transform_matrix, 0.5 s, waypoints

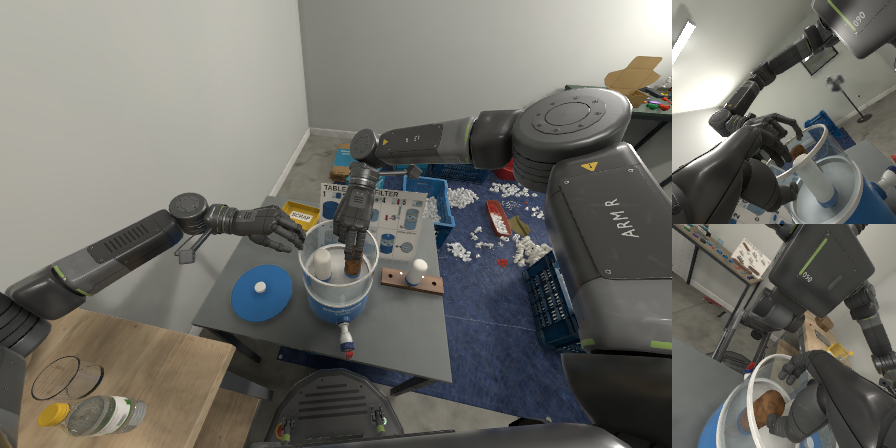R 403 -76 261, -19 7 -98, -91 35 21, 50, tips 15 15 124, 24 79 125, 6 79 125, -10 40 66, -22 39 60. L 412 72 265, -7 -64 -77, 8 76 -64, 27, tips 15 -25 124, 24 -67 126, 6 -68 125, -10 -41 66, -21 -39 60. Base. Head -4 46. Camera 101 -4 696, 65 -5 -76, -7 -100 0
right matrix: -0.358 -0.914 -0.193 0.403 -0.934 0.351 0.070 -0.076 0.003 0.205 -0.979 0.261; gripper: 0.050; thumb: 0.015 0.015 0.124; index: 0.024 0.079 0.125; middle: 0.006 0.079 0.125; ring: -0.010 0.040 0.066; little: -0.022 0.039 0.060
left matrix: -0.994 0.083 -0.070 0.412 0.109 0.761 -0.640 0.072 0.001 -0.644 -0.765 0.265; gripper: 0.027; thumb: 0.015 -0.025 0.124; index: 0.024 -0.067 0.126; middle: 0.006 -0.068 0.125; ring: -0.010 -0.041 0.066; little: -0.021 -0.039 0.060
base: 0.000 0.000 0.000
head: -0.070 0.800

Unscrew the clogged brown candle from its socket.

right matrix: -0.365 -0.911 -0.191 0.403 -0.931 0.358 0.073 -0.076 0.002 0.205 -0.979 0.233; ring: -0.010 0.040 0.065; little: -0.021 0.039 0.059
left matrix: -0.994 0.082 -0.069 0.411 0.107 0.761 -0.640 0.057 0.000 -0.644 -0.765 0.247; gripper: 0.017; thumb: 0.015 -0.034 0.123; index: 0.024 -0.062 0.125; middle: 0.006 -0.064 0.125; ring: -0.010 -0.040 0.064; little: -0.021 -0.040 0.058
base: 0.000 0.000 0.001
head: -0.063 0.798
